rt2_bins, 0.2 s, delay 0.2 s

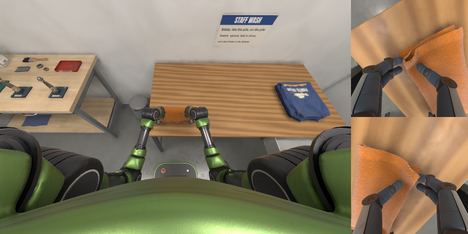R 491 -104 852, 6 0 -100, -86 -51 -5, 28, tips 0 -23 146, 12 22 147, -12 22 147. L 484 109 853, 5 0 -100, 86 -51 4, 28, tips 0 23 146, 12 -22 146, -12 -22 147. Base. Head 0 63. Camera 96 0 1663, 45 0 -89, 0 -100 0

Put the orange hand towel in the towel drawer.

0 119 124 129 128 128 128 186 128 128 128 128 128 128 128 128 128 119 132 129 128 128 128 188 128 128 128 128 128 128 128 128 128 128 128 128 128 128
